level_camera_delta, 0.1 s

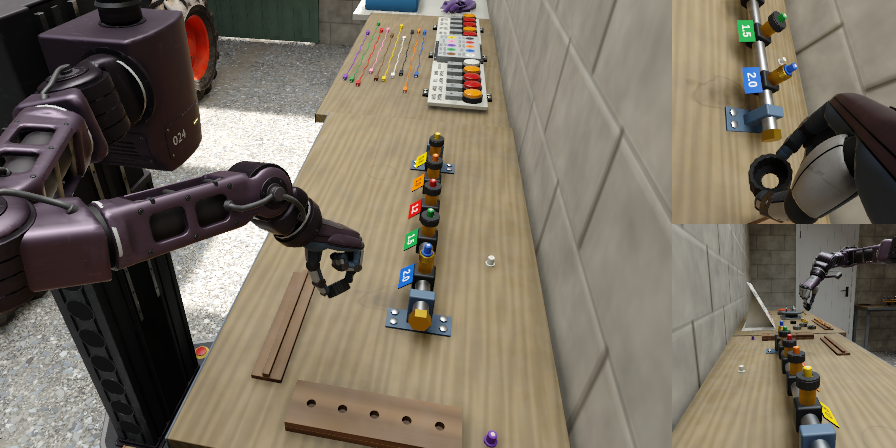R 5 487 520, 12 98 -17, 81 0 59, 18, tips 12 16 104, 12 57 105, 6 37 55, -8 35 49, -18 35 45. Base. Camera 1495, 0 60 80, 100 0 0

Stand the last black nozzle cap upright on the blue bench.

R500526503490500492485t500505499i501494499m500500500r500500499l501500499 B500500500
